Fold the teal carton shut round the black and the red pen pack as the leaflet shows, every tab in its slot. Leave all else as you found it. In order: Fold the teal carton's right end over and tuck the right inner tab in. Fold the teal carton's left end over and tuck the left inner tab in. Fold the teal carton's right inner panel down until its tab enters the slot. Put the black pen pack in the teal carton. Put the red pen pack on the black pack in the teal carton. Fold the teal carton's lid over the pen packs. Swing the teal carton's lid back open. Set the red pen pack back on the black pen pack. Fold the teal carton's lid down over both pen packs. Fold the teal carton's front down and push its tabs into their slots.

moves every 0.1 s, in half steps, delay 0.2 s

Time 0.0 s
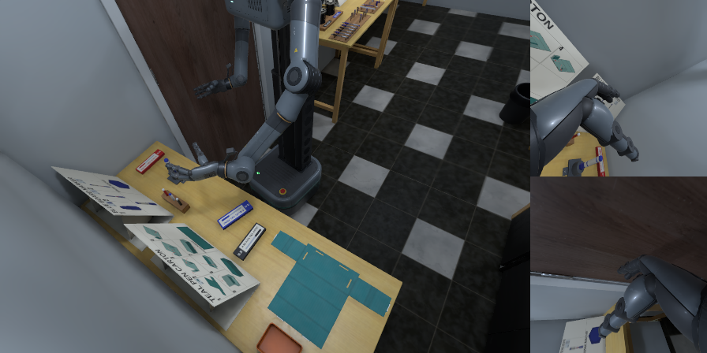C553 R390712554433482428429543555096t517487622i529606624m506607625r482607621e456632605 L407670402426484566567492574096t517513622i529394624m506393625r482393621e513620427

hold
E508500
E530499
E561498
E593497
E620496
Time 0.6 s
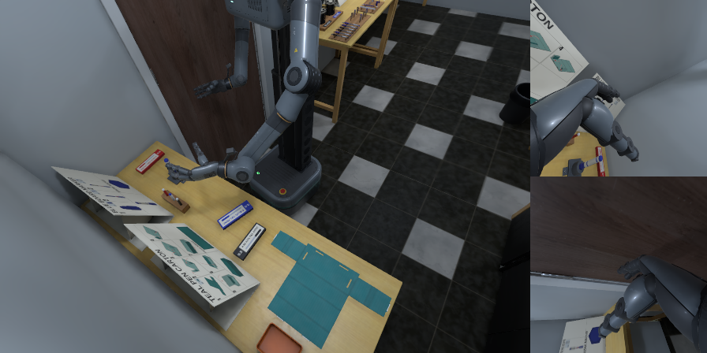C553 R390712554433482428429543555096t517487622i529606624m506607625r482607621e456632605 L407670403426484566567492574096t517513622i529394624m506393625r482393621e513620427

E640496
E649496
E646496
E631496
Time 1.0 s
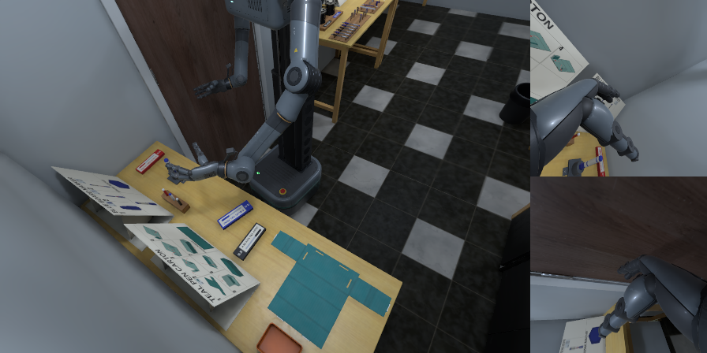C553 R390712554433482428429543555096t517487622i529606624m506607625r482607621e456632605 L407670403426484566567492574096t517513622i529394624m506393625r482393621e513620427

E607497
E575498
hold
hold
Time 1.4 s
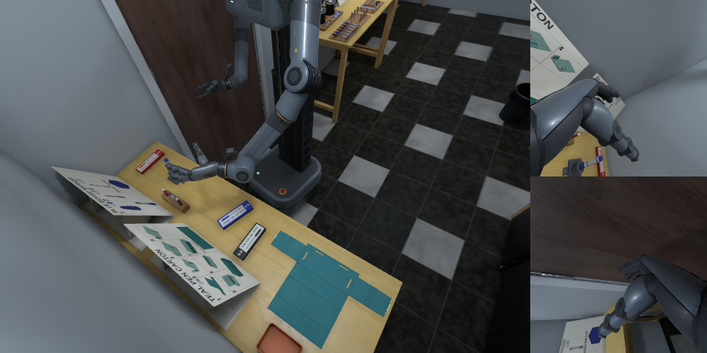C553 R390712554433482428429543555096t517487622i529606624m506607625r482607621e456632605 L407670402426484566567492574096t517513622i529394624m506393625r482393621e513620427

hold
hold
hold
hold
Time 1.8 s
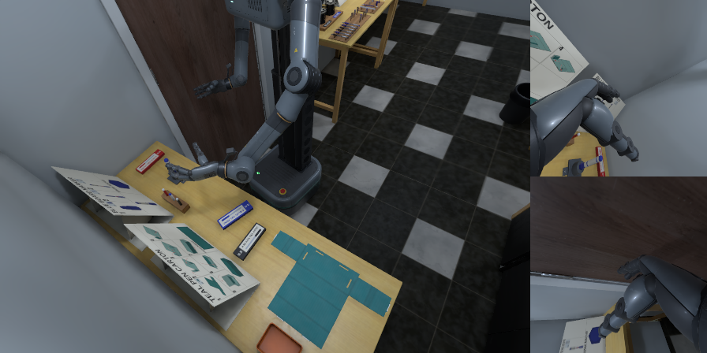C553 R390712554433482428429543555096t517487622i529606624m506607625r482607621e456632605 L407670402426484566567492574096t517513622i529394624m506393625r482393621e513620427

hold
B500500501
B500500505
B500500512
B500500520
B500500527
L504500497 B500500533
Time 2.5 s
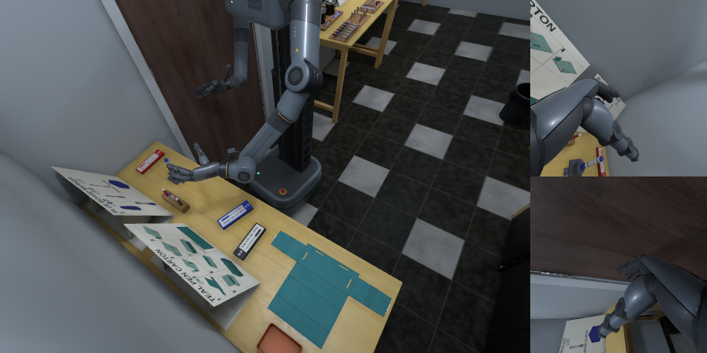C553 R390712553434482427428543554096t517487622i529606624m506607625r482607621e455632605 L409670401425484565566492575096t517513622i529394624m506393625r482393621e514620427

R500500498 B500500539
B500500545
B500500551
B500500556
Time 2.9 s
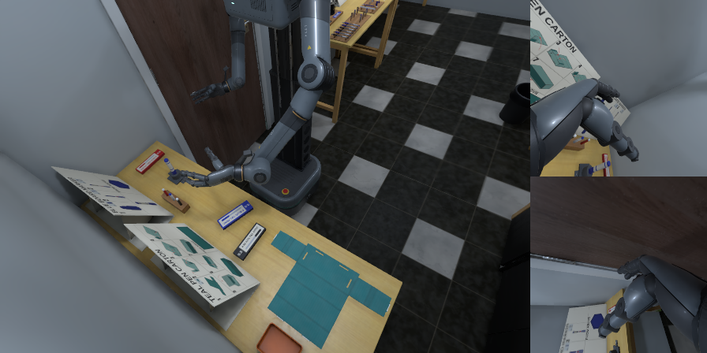C553 R389712542442482421423543547096t517487622i529606624m506607625r482607621e448632601 L423670393419484557559492581096t517513622i529394624m506393625r482393621e525620430

B500500561
L502500500 B500500566
B500500570
B500500573
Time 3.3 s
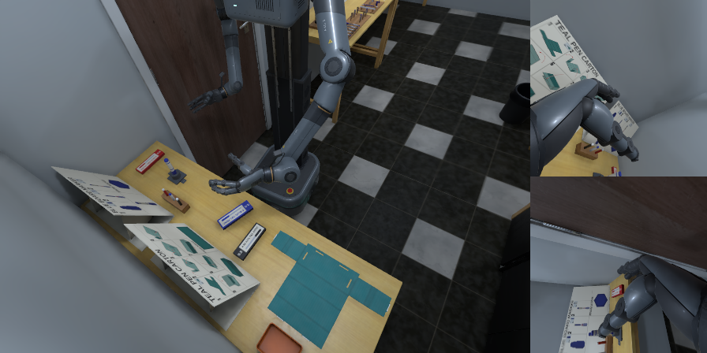C553 R389712525456482412416543533096t517487622i529606624m506607625r482607621e438632592 L448670384411484543544492589096t517513622i529394624m506393625r482393621e542620437

B500500576
B500500579
B500500581
R501500498 B500500583
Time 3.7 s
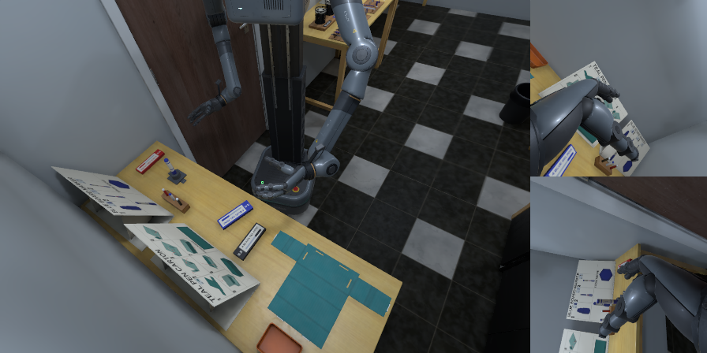C553 R394712502477482404411543514096t517487622i529606624m506607625r482607621e427632578 L483670377404484522523492597096t517513622i529394624m506393625r482393621e563620450

B500500584
B500500584
B500500584
B500500583
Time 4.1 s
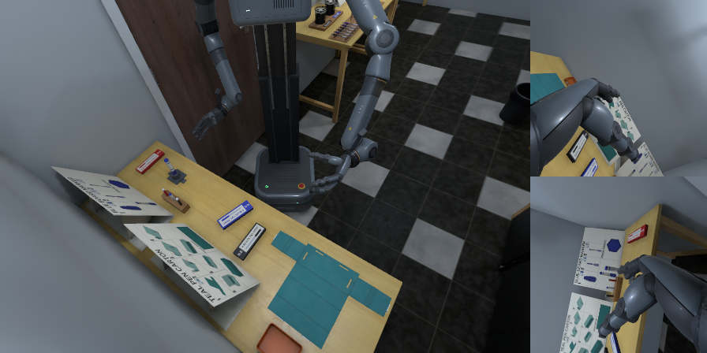C553 R406712478501482402410543491096t517487622i529606623m506607625r482607621e418633560 L523670380401484497498492600096t517513622i529394624m506393625r482393621e582620470

B500500581
B500500579
B500500577
B500500573
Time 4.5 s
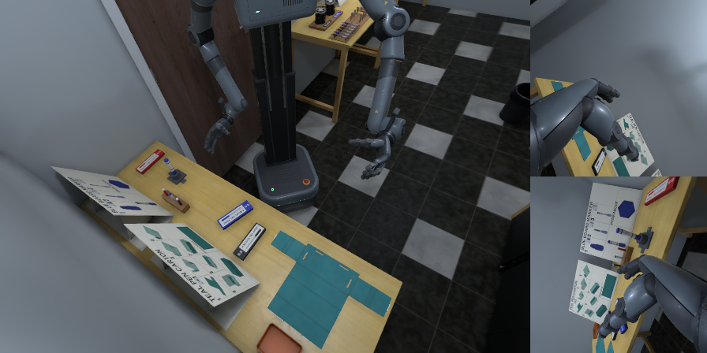C553 R423712458526482405415543469096t517487622i529606623m506607625r482607621e415633541 L561670392405484473474492596096t517513622i529394624m506393625r482393621e596620494

B500500569
B500500565
R498500501 B500500560
B500500555
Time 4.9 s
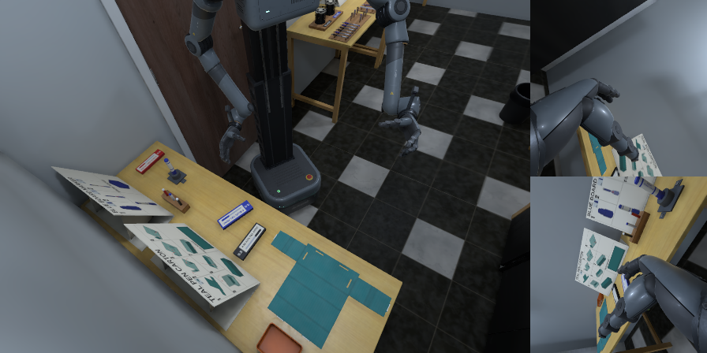C553 R443712445547482413424543451096t517487622i529606624m506607625r482607621e416633523 L592670411414484452453492588096t517513622i529394624m506393625r482393621e603620519

B500500550
B500500544
B500500538
R498500501 L497500499 B500500531
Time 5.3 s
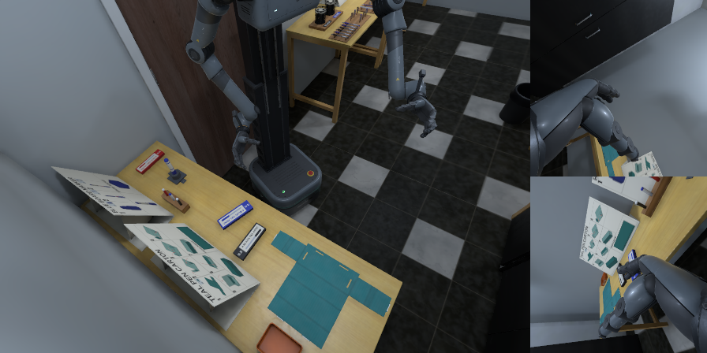C553 R459712437561482423434543438096t517487622i529606624m506607625r482607621e419633510 L612670430423484438438492578096t517513622i529394624m506393625r482393621e604620538

B500500524
B500500517
R498500500 L499498496 B500500511
hold
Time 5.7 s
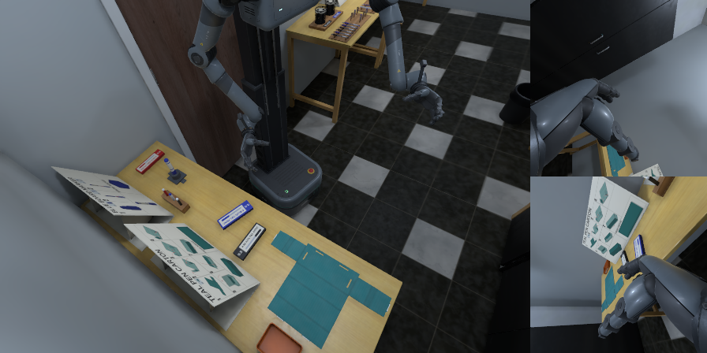C553 R469712435568482429440543432096t517487622i529606624m506607625r482607621e422632503 L621670442430484430431492572096t517513622i529394624m506393625r482393621e603620549

hold
hold
R544484484495484505500 L465508491502500491500 B500500500
R587468469490470512500 L431516482506500482500
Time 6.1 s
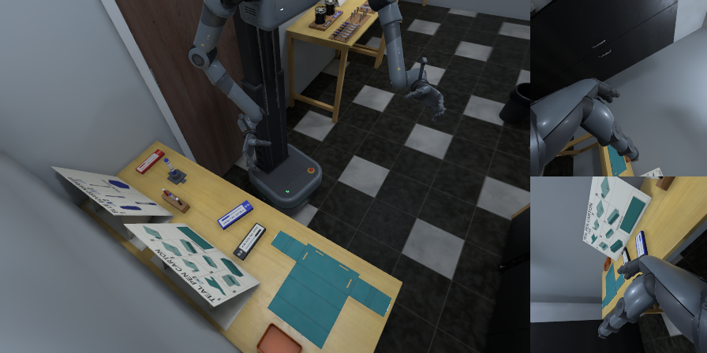C553 R471712434570482430442543431096t517487622i529606624m506607625r482607621e423632501 L623670445431484429429492570096t517513622i529394624m506393625r482393621e603620551

R600462462489466515500 L418518479507500478500
R600462462489464515500 L420514479507500476500
R601460464487462517500 L418508481506500472500
R601456468486462519500 L420498483507500466500
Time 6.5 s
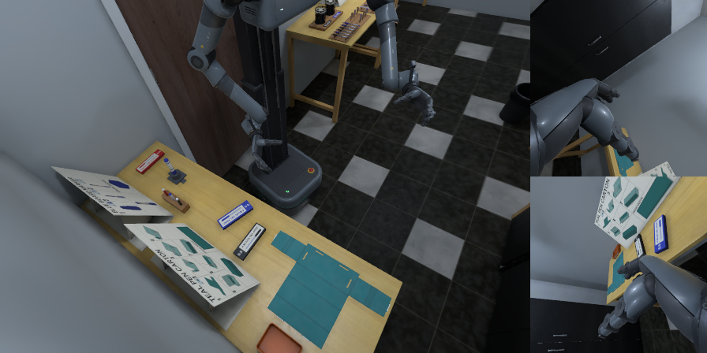C553 R486707429582484445452535419096t517487622i529606623m506607625r482607621e422633497 L611673441430494429429498570096t517513622i529394623m506393625r482393621e602621555

R603450473482462520500 L432486486506500460500
R602444478476462524500e494496452 L443474492505500458500
R598440481471462529500 L463468498505496458500
R594438481468462532500 L478464503505496456500
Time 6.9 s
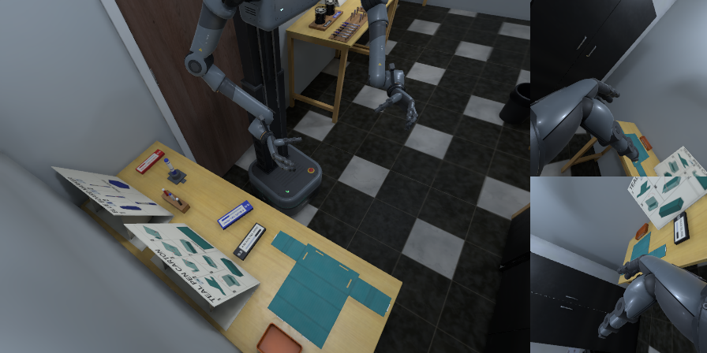C553 R509698423596492471473520406096t517487622i529606623m506607625r482607621e421633488 L594673437432515429430512570096t517513622i529394623m506393625r482393621e598625563

R585438486466464532500 L492462510505494456500
R577436487464466532500 L505462515507492458500
R565438490463470535500 L515462521508492459500
R557438490461472535500 L522460526507492458500
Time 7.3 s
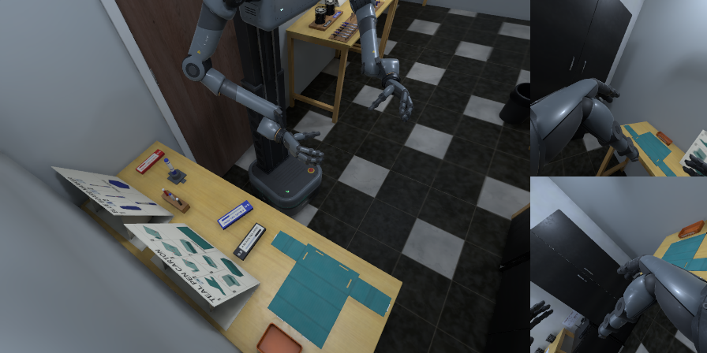C553 R528687420600508496496497400096t517487622i529606623m506607625r482607621e420632480 L589668437441537428434530569096t517513622i529394623m506393625r482393621e588632573

R546440488459476536500 L530462532509490459500
R540440487456478534500 L537462537512488461500
R532442485456482534500 L540462542512488461500
R522442481456486534500 L541462546514488460500
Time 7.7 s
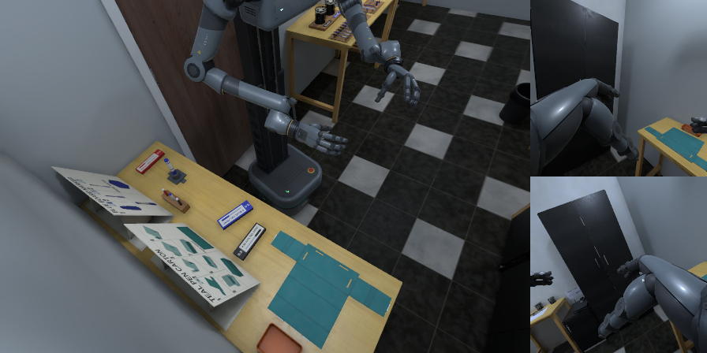C553 R543672418591539512526468409096t517487622i529606623m506607625r482607621e423634481 L594659444464560428443547568096t517513622i529394623m506393625r482393621e578636580

R514440479455490536500 L544462550516486462500
R507436476453492537500 L544462554517486464500
R500432473452494535500 L543464558517488466500
R496432472454498535500 L543466558517488468500
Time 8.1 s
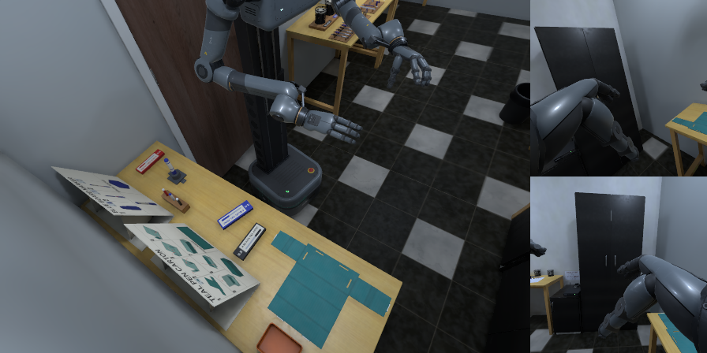C553 R548660414576565504547450428096t517487622i529606623m506607625r482607621e431639485 L605651454491574434452555568096t517513622i529394623m506393625r482393621e572636587

R493430469454500535500 L543466558517486468500
R490436472456500532500 L540470553516486470500
R492458481472500521500 L524480534510492481500
hold
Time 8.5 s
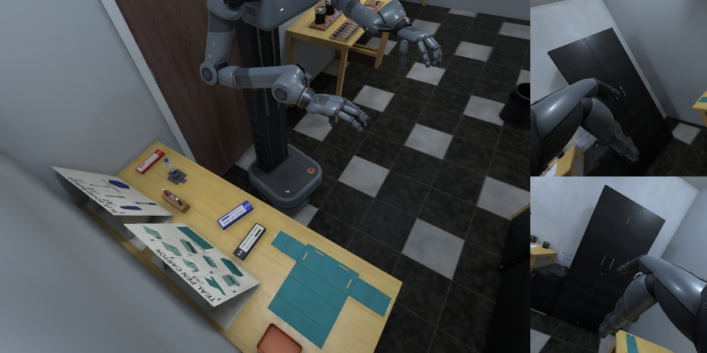C553 R546646407556580479564443449096t517487622i529606623m506607625r482607621e435641481 L616643467518581444460558571096t517513622i529394623m506393625r482393621e571633595

hold
hold
hold
hold
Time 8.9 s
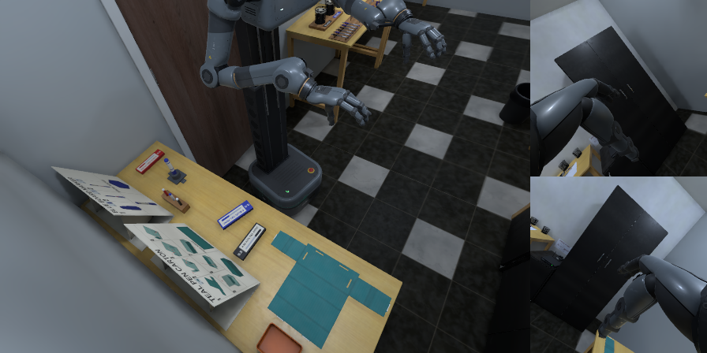C553 R545641404548582469569443456096t517487622i529606623m506607625r482607621e435640478 L619641472526582449462558573096t517513622i529394623m506393625r482393621e571632598

R500500502 L500500500
R502500502
hold
hold
hold
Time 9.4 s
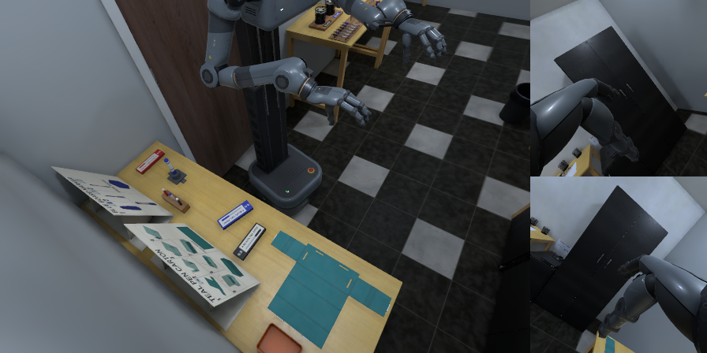C553 R545641404549582469569443456096t517487622i529606623m506607625r482607621e436641478 L619641472526582449462557573096t517513622i529394623m506393625r482393621e571632597

B502500500
B506500500
B513500500
B521500500
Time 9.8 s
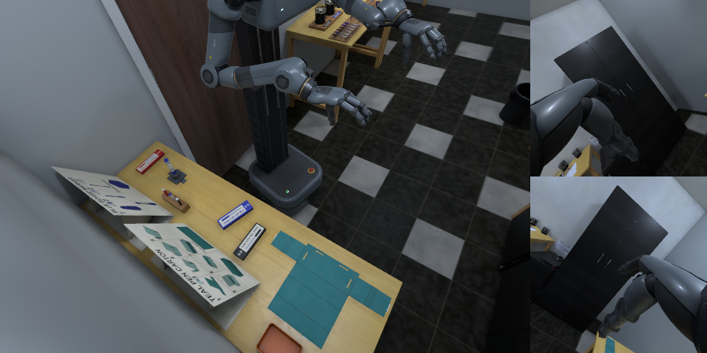C553 R545641404549582469569442456096t517487622i529606623m506607625r482607621e436641478 L619640472526582449462558573096t517513622i529394623m506393625r482393621e571632597

R505504495 B528500500
B534500500
B540500500
B546500500
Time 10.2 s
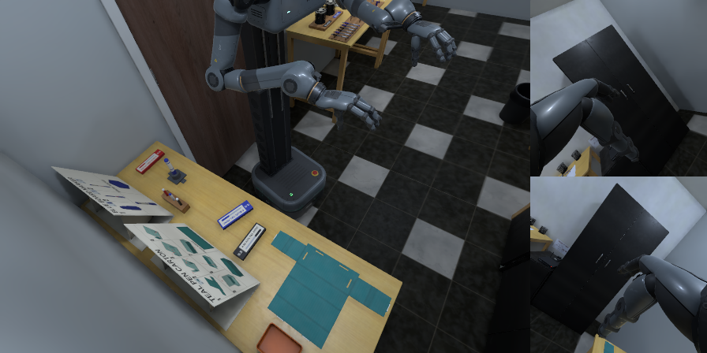C553 R552641397549582469569442456096t517487622i529606623m506607625r482607621e442641472 L626640464526582449462558572096t517513622i529394623m506393625r482393621e577632591

B551500500
B556500500
B561500500
B564500500
